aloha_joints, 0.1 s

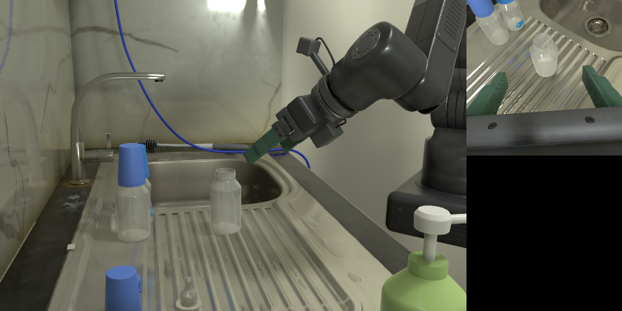R joints -92 38 100 -58 64 132, 249 463 1015, 77 -4 -64, -5 -100 0, 90. Torso joints 474. Camera -139 1116 1187, 56 -79 -23, -82 -58 0
[-1.604, 0.663, 1.750, -1.016, 1.120, 2.311, 0.81, 0.474]

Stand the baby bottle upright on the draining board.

done
